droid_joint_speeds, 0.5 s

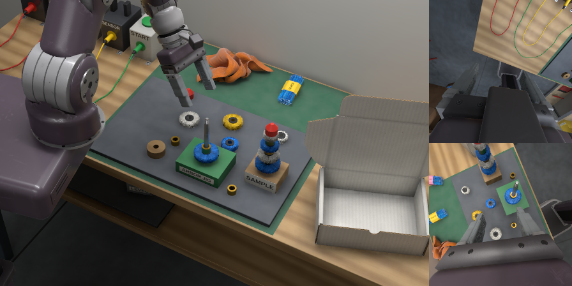R joints 5 40 26 95 -47 41 -29, 399 -324 173, -21 -46 -86, -91 41 0, 68. L joints 8 26 7 102 0 44 -8, 459 244 317, 0 0 -100, 0 -100 0, 94. Torso joints 831. Base. Camera -748 -676 1229, 68 18 -71, 29 -96 3

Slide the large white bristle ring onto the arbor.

[-0.19, 0.65, -0.12, -0.61, 0.09, 0.06, -0.08, 0.27, 0.00, -0.01, 0.00, 0.01, 0.00, 0.00, 0.00, 0.00, 0.000, 0.000, 0.000, 0.000]
